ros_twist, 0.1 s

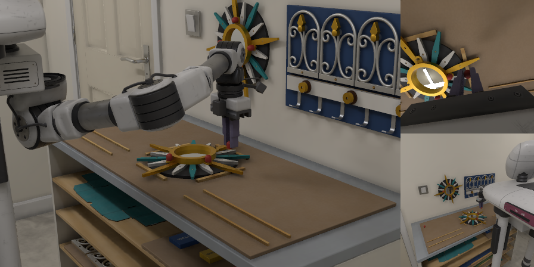R 696 -77 98, 0 0 -100, 16 -99 0, 15. Base. Camera 9 -1400 569, 40 87 -29, 91 -42 -3

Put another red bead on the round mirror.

twist: {linear: {x: 0.043, y: 0.236, z: -0.021}, angular: {x: 0.00, y: 0.00, z: 0.00}}
gripper: {position: 0.000}
cmd_vel: {linear: {x: 0.000, y: 0.000}, angular: {z: 0.00}}
